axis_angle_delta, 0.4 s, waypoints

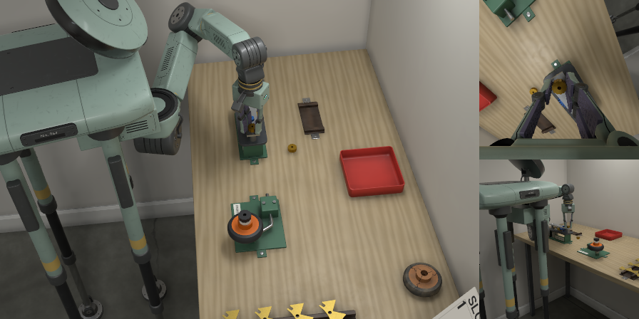R 479 -42 130, 0 0 -100, -69 72 0, 24. Base. Camera 122 -1267 1337, 17 67 -72, 96 -29 -4

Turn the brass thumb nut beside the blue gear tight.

position: 0.0 0.2 0.0; rotation: 0.00 0.00 -1.00 52.1; gripper: 1.4
base: 0.0 0.0 0.0
